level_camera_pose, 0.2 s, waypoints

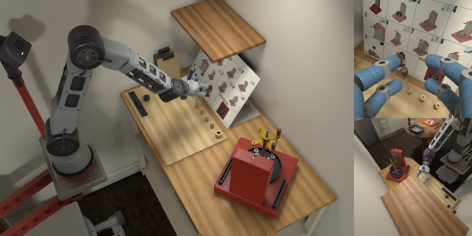R 44 1166 1164, 47 57 67, 82 -1 -57, 31, tips 18 -23 147, 18 24 147, -18 23 147, -18 -23 147. Base. Camera 1421, -4 77 64, 100 5 0
R511791541547557567582499443031t500500500i500500500m500500500r500500500 B500500500

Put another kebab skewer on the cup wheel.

R511797548546557568583499445031t500501500i500499500m500499500r500501500 B501500500
